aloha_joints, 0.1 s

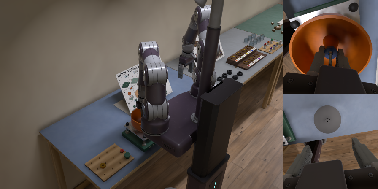R joints 35 1 22 125 0 33 -35, 283 -344 306, -1 0 -100, 0 -100 0, 94. L joints -37 11 58 96 4 15 96, 298 7 154, -1 -2 -100, 89 -46 0, 29. Torso joints 824. Base. Camera -595 952 1219, 57 -59 -57, -72 -70 0
[-0.639, 0.185, 1.011, 1.669, 0.067, 0.270, 1.668, 0.31, 0.607, 0.017, 0.377, 2.174, -0.003, 0.581, -0.605, 1.00, 0.824, 0.000, 0.000, 0.000]

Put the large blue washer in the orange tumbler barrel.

[-0.635, 0.182, 1.021, 1.669, 0.095, 0.254, 1.638, 0.25, 0.607, 0.017, 0.377, 2.174, -0.003, 0.581, -0.605, 1.00, 0.824, 0.000, 0.000, 0.000]
